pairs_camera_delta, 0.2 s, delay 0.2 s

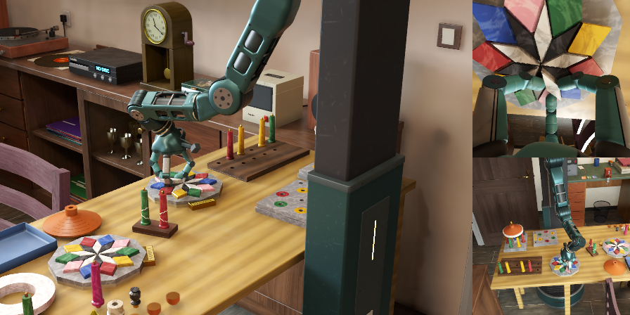R -182 68 1870, 0 93 37, -90 16 -40, 22, tips 0 -20 136, 17 10 136, -17 10 136. Base. Camera 1615, 0 -93 -37

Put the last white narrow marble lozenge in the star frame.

position x=+1 y=+0 z=+0 rotation rx=+0.0 ry=-0.1 rz=+0.0 grip=-4 thumb thumb_x=+0 thumb_y=+1 thumb_z=+0 index index_x=-1 index_y=-1 index_z=+0 middle middle_x=+1 middle_y=-1 middle_z=+0 | base forward=+0 left=+0 turn_left=+0.0
